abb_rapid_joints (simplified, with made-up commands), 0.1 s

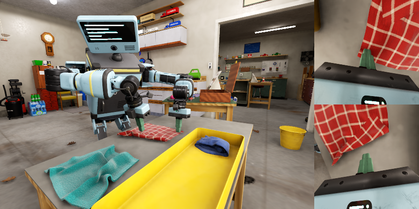R joints 121 21 -93 77 102 -76 -57, 575 -53 72, -11 26 -96, 94 35 -1, 0. L joints 113 36 -91 90 83 -76 -15, 571 173 14, 4 -10 -99, -93 -36 0, 0. Torso joints 295. Base. Camera 1165 -348 302, -83 54 -18, 55 84 -2
T_ROB_R: MoveAbsJ [120.8,21.2,-93.2,77.1,102.1,-76.1,-56.7], v10, fine, tool0;
T_ROB_R: g_MoveTo 0.0;
T_ROB_L: MoveAbsJ [113.5,36.5,-91.4,90.5,82.7,-76.2,-14.7], v10, fine, tool0;
T_ROB_L: g_MoveTo 0.0;
Set_torso [295.3];
Set_base [0.0,0.0,0.0];

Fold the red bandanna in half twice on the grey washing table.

T_ROB_R: MoveAbsJ [119.5,18.5,-92.7,76.8,101.2,-72.8,-54.8], v200, fine, tool0;
T_ROB_L: MoveAbsJ [113.2,36.4,-91.6,90.3,82.7,-76.1,-14.8], v20, fine, tool0;
T_ROB_L: g_MoveTo 0.1;
Set_base [0.0,0.1,0.0];
